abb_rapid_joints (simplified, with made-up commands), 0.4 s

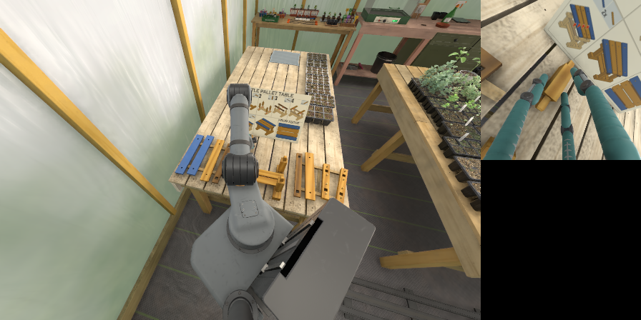R joints 34 11 66 134 36 -78 118, 454 -441 38, 34 -65 -68, 32 -60 73, 57. Torso joints 787. Base. Camera -9 117 833, 41 -42 -81, -72 -70 0
MoveAbsJ [33.7,11.2,66.1,133.9,35.8,-78.3,118.5], v10, fine, tool0;
g_MoveTo 57.4;
Set_torso [786.7];
Set_base [0.0,0.0,0.0];

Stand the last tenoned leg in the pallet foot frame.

MoveAbsJ [33.7,11.4,67.8,132.7,35.9,-78.9,118.8], v30, fine, tool0;
g_MoveTo 29.4;
Set_base [-0.2,-0.1,0.0];
